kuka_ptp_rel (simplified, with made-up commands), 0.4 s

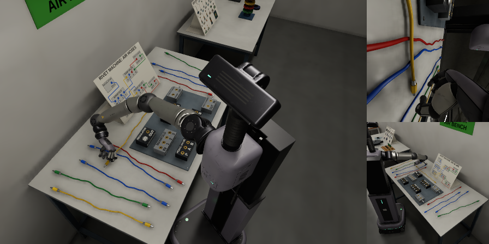R joints 47 79 101 54 154 86 -1, 386 -443 34, 58 35 -73, -51 86 0, 15, tips 14 20 91, 14 59 91, 5 37 63, -9 34 55. Torso joints 830. Base. Camera 493 299 1118, -40 -52 -76, -82 57 4

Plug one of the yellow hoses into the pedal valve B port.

PTP_REL {A1 -4.00, A2 -4.18, A3 2.85, A4 -5.70, A5 -0.57, A6 0.76, A7 -2.61}
GRIP(14.9)
